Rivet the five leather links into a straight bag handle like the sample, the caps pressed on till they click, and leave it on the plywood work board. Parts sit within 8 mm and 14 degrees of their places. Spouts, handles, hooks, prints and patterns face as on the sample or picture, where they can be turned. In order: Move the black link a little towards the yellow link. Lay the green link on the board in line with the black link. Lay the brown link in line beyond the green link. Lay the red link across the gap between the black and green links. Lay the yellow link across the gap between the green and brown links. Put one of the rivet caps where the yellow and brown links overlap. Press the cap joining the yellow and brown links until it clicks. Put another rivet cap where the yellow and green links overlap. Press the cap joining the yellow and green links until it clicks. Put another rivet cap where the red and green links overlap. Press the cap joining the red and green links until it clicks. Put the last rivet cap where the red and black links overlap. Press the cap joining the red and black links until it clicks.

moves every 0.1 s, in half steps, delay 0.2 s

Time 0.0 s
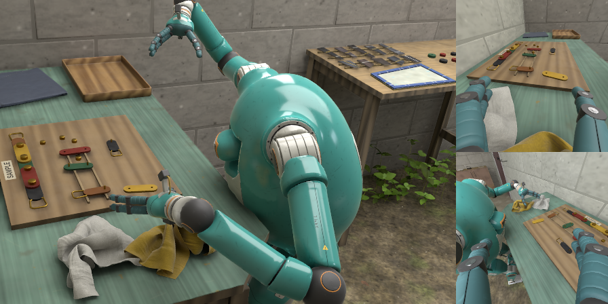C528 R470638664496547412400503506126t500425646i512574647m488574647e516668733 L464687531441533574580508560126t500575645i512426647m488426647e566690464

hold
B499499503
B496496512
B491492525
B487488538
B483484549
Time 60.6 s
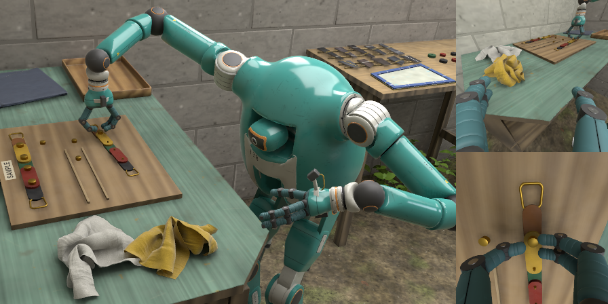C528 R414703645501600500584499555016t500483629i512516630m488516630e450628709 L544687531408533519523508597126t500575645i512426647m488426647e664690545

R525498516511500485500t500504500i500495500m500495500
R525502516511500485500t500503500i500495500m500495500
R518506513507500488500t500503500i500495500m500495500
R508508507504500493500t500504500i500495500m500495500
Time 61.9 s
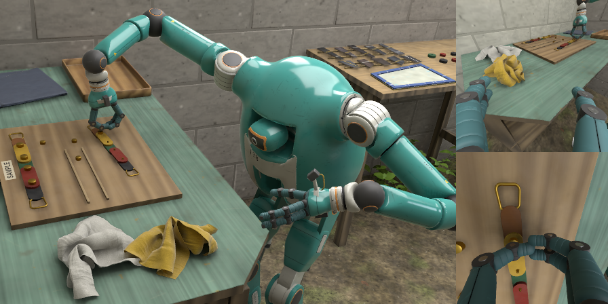C528 R421703649515598509582482555000t500495628i512503629m488503630e449629708 L544687531408533519523508597126t500575645i512426647m488426647e664690545

R500520500
R499526502
R501528503m500499499
R501528503
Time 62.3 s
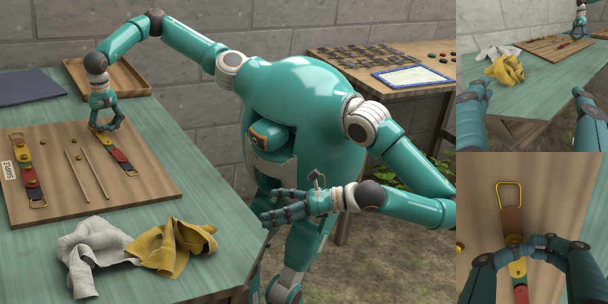C528 R421704649514599508582484555000t500496627i512504630m488504631e449629708 L544687531408533519523508597126t500575645i512426647m488426647e664690545

R501528503
hold
hold
hold
R503516504
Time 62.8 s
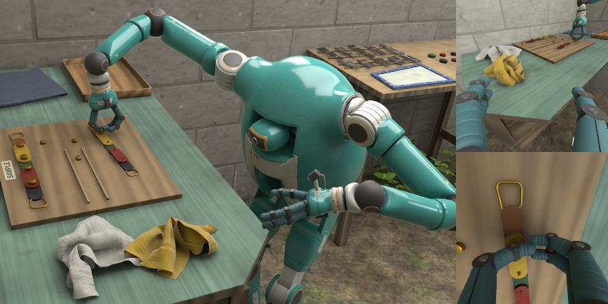C528 R420705649512599507582486555000t500497627i512504630m488504630e449629708 L544687531408533519523507597126t500575645i512426647m488426647e664690545

R503504504
R501494503
R499482502
R489476491500500500500t500497501i500502500m500502500
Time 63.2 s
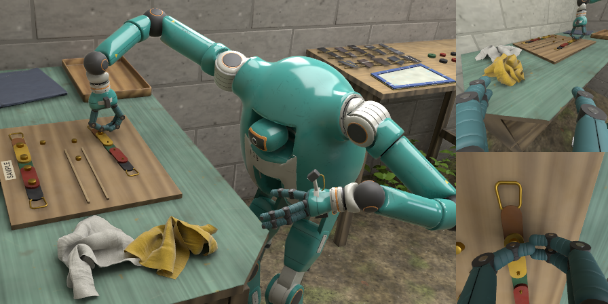C528 R421704649514599508582484555000t500495628i512504630m488504630e449629708 L544687531408533519523507597126t500575645i512426647m488426647e664690545

R474480481498500503500t500492501i500508500m500508500
R449488464495500509500t500489501i500511500m500511500
R428494453493500512500t500491500i500510500m500510500e475508458
R419500448492500514500
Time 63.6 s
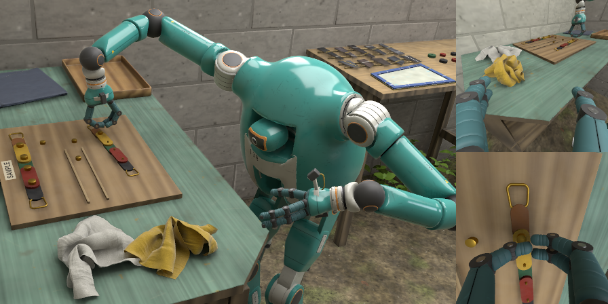C528 R417700647512599508582486555001t500490629i512508630m488508630e448629707 L544687531408533519523508597126t500575645i512426647m488426647e664690545

R421506449489500515500
R441518462493500512500t500499500
R461520476495500509500
R481514489
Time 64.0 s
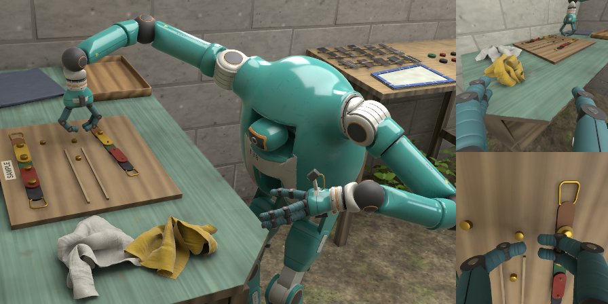C528 R400700636503600501583497555016t500483629i512516631m488516630e442632697 L544687531408533519523508597126t500575645i512426647m488426647e664690545

R495506497
hold
hold
R502516501
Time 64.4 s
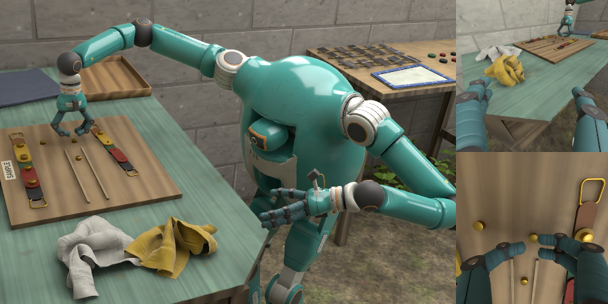C528 R396703633500600500583500556016t500482629i512516631m488516630e441634693 L544687531408533519523508597126t500575645i512426647m488426647e664690545

R502530501
R500530500
R500518500
R500512500
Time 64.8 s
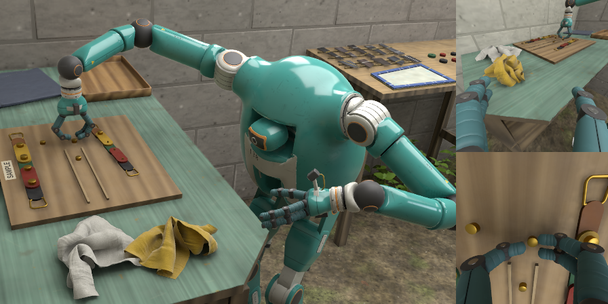C528 R397707633500600500583500556016t500482629i512516631m488516630e440635693 L544687531408533519523508597126t500575645i512426647m488426647e664690545

hold
hold
Rt500505500i500496500m500496500
Ri500495500m500495500
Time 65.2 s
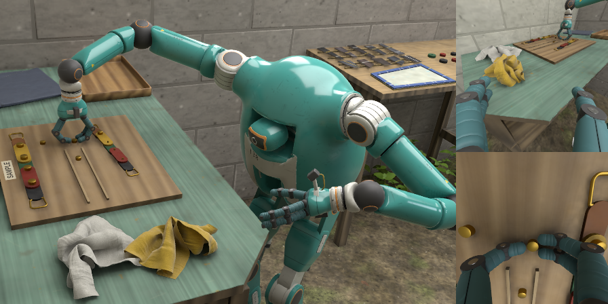C528 R397709633500600500583500556016t500482629i512516631m488516630e440635693 L544687531408533519523508597126t500575645i512426647m488426647e664690545

Rt500505500i500495500
R500502500t500501500i500495500m500495500
Rt500499499i500499499m500499499
Rt500501499
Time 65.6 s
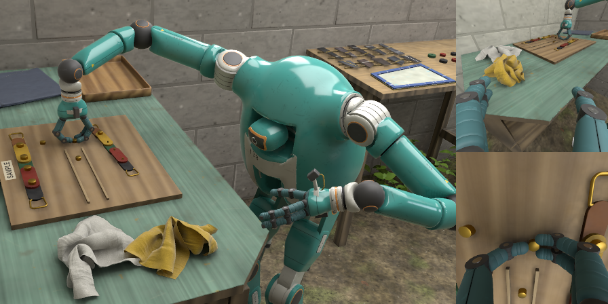C528 R397709633500600500583500556008t500486630i512512631m488512631e440635693 L544687531408533519523508597126t500575645i512426647m488426647e664690545

hold
Rt500503499i500499500m500499500
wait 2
R500490500
R500478500
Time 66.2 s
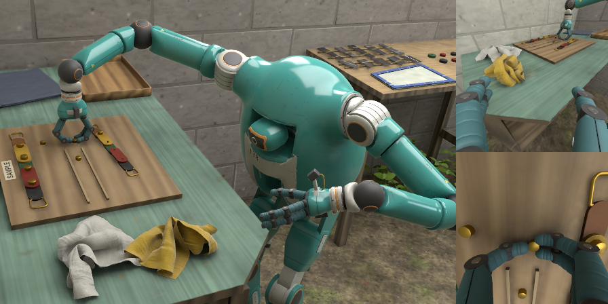C528 R397709633500600500583500556008t500487629i512512631m488512631e440636693 L544687531408533519523508597126t500575645i512426647m488426647e664690545

R505466498
R513462498
R531468497
R553480495
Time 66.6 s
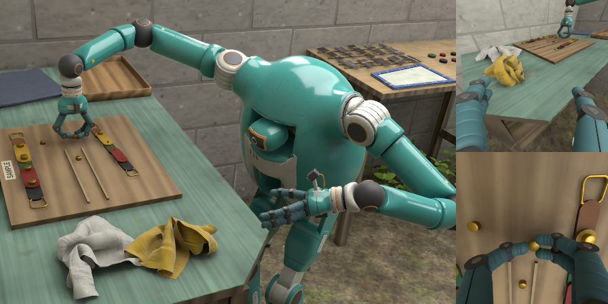C528 R397705633500600500583500556008t500487629i512512631m488512631e441634694 L544687531408533519523508597126t500575645i512426647m488426647e664690545

R573492493
R582498493
R584502494
R577506493
